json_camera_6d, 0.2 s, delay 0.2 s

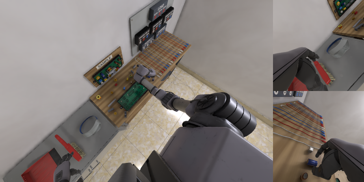R 130 -154 926, 0 36 93, 88 -45 17, 17, tips 15 24 124, 22 69 125, 5 43 75, -11 40 66, -27 38 60. L -386 448 567, -9 37 92, 63 74 -24, 96, tips 15 12 123, 26 -105 124, 5 -106 125, -16 -106 122, -40 -102 103. Base. Camera 1666, 0 -36 -93
{"right": {"position": [0.130, -0.154, 0.926], "rotation": [-0.482, -0.817, 0.315, 0.876, -0.450, 0.173], "gripper": 0.017, "thumb": [0.015, 0.024, 0.124], "index": [0.022, 0.069, 0.125], "middle": [0.005, 0.043, 0.075], "ring": [-0.011, 0.040, 0.066], "little": [-0.027, 0.038, 0.060]}, "left": {"position": [-0.386, 0.448, 0.567], "rotation": [0.774, -0.557, 0.300, 0.626, 0.742, -0.240], "gripper": 0.096, "thumb": [0.015, 0.012, 0.123], "index": [0.026, -0.105, 0.124], "middle": [0.005, -0.106, 0.125], "ring": [-0.016, -0.106, 0.122], "little": [-0.040, -0.102, 0.103]}, "base": [0.000, 0.000, 0.000]}

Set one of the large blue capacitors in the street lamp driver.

{"right": {"position": [0.127, -0.152, 0.949], "rotation": [-0.497, -0.810, 0.312, 0.868, -0.464, 0.179], "gripper": 0.009, "thumb": [0.015, 0.029, 0.124], "index": [0.022, 0.062, 0.125], "middle": [0.005, 0.043, 0.075], "ring": [-0.011, 0.040, 0.066], "little": [-0.027, 0.038, 0.060]}, "left": {"position": [-0.386, 0.448, 0.567], "rotation": [0.775, -0.557, 0.299, 0.626, 0.742, -0.240], "gripper": 0.096, "thumb": [0.015, 0.012, 0.123], "index": [0.026, -0.105, 0.124], "middle": [0.005, -0.106, 0.125], "ring": [-0.016, -0.106, 0.122], "little": [-0.040, -0.102, 0.103]}, "base": [0.000, 0.000, 0.000]}
